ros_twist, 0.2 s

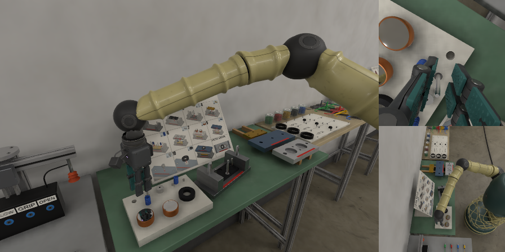R 738 264 79, 1 0 -100, 99 13 1, 24. Camera 264 410 475, 75 -54 -38, -59 -81 -2

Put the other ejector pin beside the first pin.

twist: {linear: {x: 0.000, y: 0.001, z: -0.004}, angular: {x: 0.00, y: 0.00, z: 0.00}}
gripper: {position: 0.000}
